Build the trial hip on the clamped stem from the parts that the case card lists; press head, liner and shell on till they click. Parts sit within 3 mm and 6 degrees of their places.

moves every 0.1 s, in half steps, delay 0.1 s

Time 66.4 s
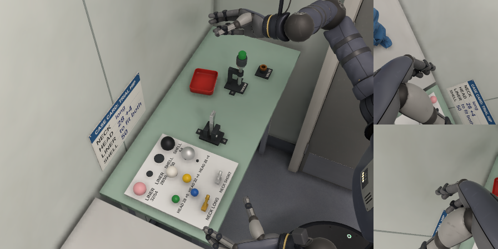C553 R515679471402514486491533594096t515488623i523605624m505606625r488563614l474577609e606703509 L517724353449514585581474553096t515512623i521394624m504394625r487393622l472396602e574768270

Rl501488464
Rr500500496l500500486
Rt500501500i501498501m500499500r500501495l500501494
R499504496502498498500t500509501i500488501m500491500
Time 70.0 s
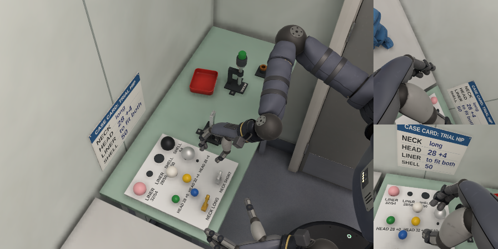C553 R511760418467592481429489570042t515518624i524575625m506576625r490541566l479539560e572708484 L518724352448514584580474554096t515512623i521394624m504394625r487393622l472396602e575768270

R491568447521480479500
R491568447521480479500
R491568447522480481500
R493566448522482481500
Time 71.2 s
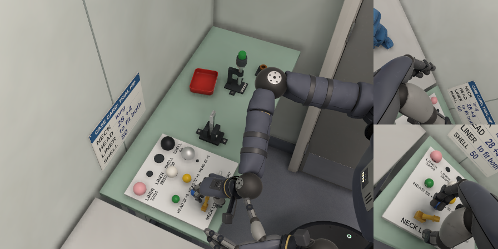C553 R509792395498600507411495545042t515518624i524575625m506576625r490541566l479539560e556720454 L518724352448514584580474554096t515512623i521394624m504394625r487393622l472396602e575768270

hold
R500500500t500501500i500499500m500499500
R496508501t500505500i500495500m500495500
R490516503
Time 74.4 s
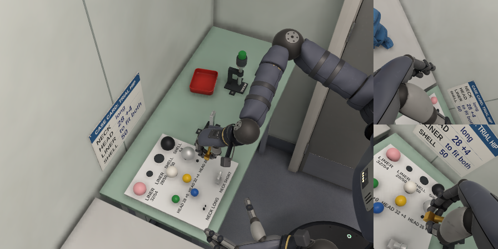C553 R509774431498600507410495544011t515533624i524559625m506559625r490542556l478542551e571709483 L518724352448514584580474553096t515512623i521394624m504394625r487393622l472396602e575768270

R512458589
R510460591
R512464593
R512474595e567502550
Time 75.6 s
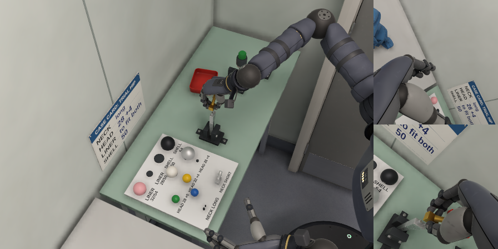C553 R514767473498600507410495544011t515533624i524559625m506559625r490542556l478542551e601712509 L518724352448514584580474554096t515512623i521394624m504394625r487393622l472396602e575768270

hold
R502508498t501517495r499501500
R503516496
R503520496
R504518497
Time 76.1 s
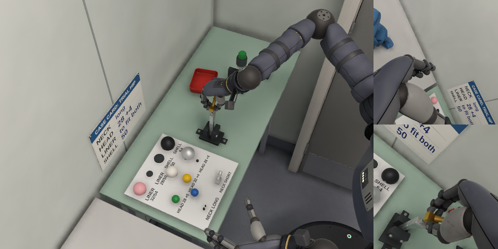C553 R514769473498600507411495544011t515533624i524559625m506559625r490543556l478542551e601713509 L518724352448514584580474554096t515512623i521394624m504394625r487393622l472396602e575768270

R502516498
R500512500
R500508500
hold
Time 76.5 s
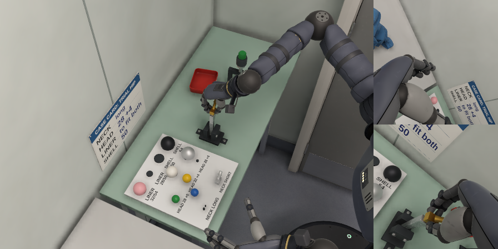C553 R515772472497600507411495544011t514533624i524558625m506559625r490543556l478542551e600714509 L518724352448514584580474554096t515512623i521394624m504394625r487393622l472396602e575768270

hold
hold
R500506500t503521492i498490496m500490495
R500510500t504527489i497487495m499487494
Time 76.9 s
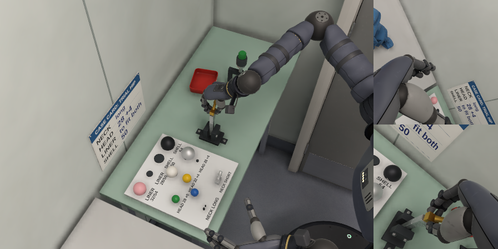C553 R515773472498600507411495544011t514533624i524558625m506559625r490543556l478542551e600714509 L518724352448514584580474554096t515512623i521394624m504394625r487393622l472396602e575768270

R500514500t504528488i497486494
R500516500t504528488i497485494m499486493
R500514500
R500512500
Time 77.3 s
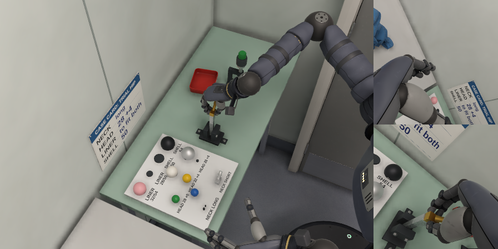C553 R515774472497600507411494544010t514534624i523558625m506559625r490543556l478542551e600715509 L518724352448514584580474554096t515512623i521394624m504394625r487393622l472396602e575768270

R500514500
hold
hold
R500506500t503521492i499488496m499489496
R500502500t501507498i500496499m500496499
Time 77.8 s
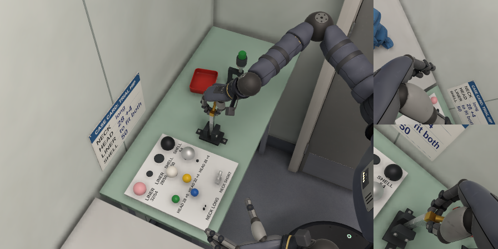C553 R515774472497600507411494544010t514534624i523559625m507559625r490543556l478542551e600715509 L518724352448514584580474554096t515512623i521394624m504394625r487393622l472396602e575768270

R500502500t500499500i500501500m500501500
R500502500t500498500i499502500m500502500
Rt500497500i499503500m500503500 L500500500
R500498500t500496500i499504500m500504500
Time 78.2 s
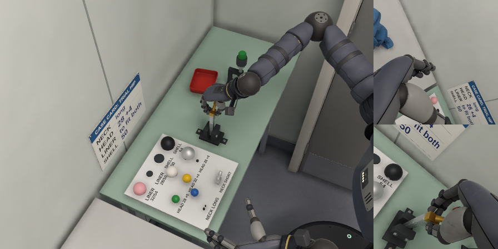C553 R515774472498600507411495544015t514531624i523561626m507561625r490543556l478542551e600715509 L518724352448514584580474554096t515512623i521394624m504394625r487393622l472396602e575768270

R500488500t500489500i500512500m500512500r500498503l501498504
R500478498t501487500i501515500m500515500r500499503l500499503
R499464490502496502500r500498506l501498506
R495456476506488501500r500500504l500499503
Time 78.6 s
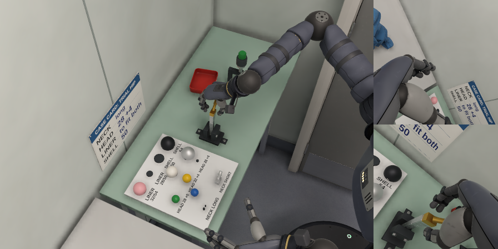C553 R515771472497600507410495544039t515520624i523574626m507574625r490542559l478540554e600714509 L518724352448514584580474554096t515512623i521394624m504394625r487393622l472396602e575768270

R487466449508478499500r500500504l500500503
R480480426510472499500r500500502l500500502e460474471
R477498418512470500500r500500502e453478466
R479508418512468500500r500500502e453488466
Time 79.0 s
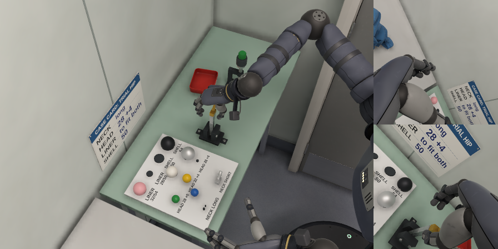C553 R511765460496599513404492528046t515516624i523577626m507577625r490541564l478540558e595710505 L518724352448514584580474554096t515512623i521394624m504394625r487393622l472396602e575768270

R482516422510468501500l501500501e455494466
R482520428510468501500r500499501l501500501
R483524430510468501500
R481526432510468501500r500499501
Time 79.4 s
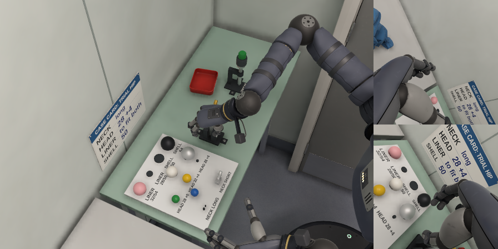C553 R507769441491597521400490499046t515516624i523577626m507577625r490541566l479539559e583708496 L518724352448514584580474554096t515512623i521394624m504394625r487393622l472396602e574768270

R483530432512468500500
R485534433512468502500
R485538433510468501500
R483540434510468501500
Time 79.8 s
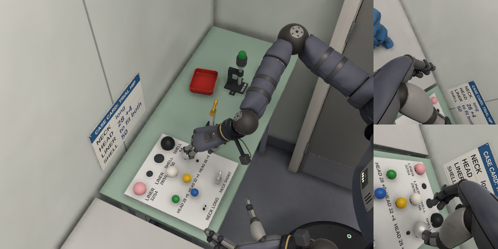C553 R503776428485595527403491477046t515516624i523577626m507577625r490540566l479539559e576709489 L518724352448514584580474554096t515512623i521394624m504394625r487393622l472396602e574768270

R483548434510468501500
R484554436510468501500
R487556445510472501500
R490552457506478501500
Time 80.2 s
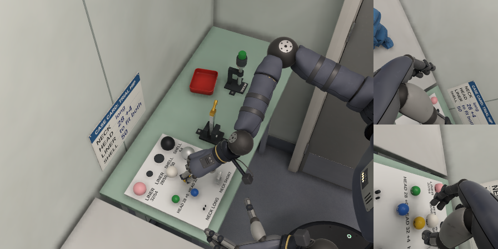C553 R499787414478593530411494454046t515516624i523577626m507577625r490540566l479539559e567714480 L518724352448514584580474554096t515512623i521394624m504394625r487393622l472396602e574768270

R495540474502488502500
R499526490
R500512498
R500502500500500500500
